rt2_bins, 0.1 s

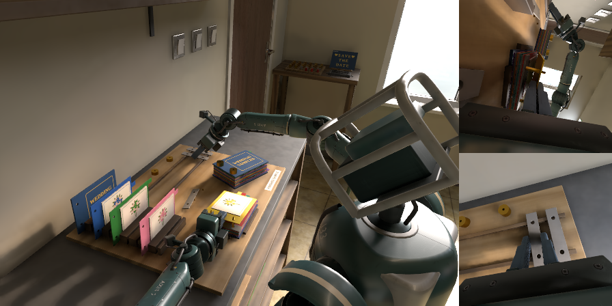R 745 -167 33, 58 22 -79, 36 -93 0, 21. L 400 59 60, 39 -91 -15, 5 -14 99, 1. Base. Camera -79 580 625, 59 -66 -47, -73 -68 4

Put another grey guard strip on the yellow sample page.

0 128 128 136 128 128 128 255 128 128 128 128 128 128 201 128 128 128
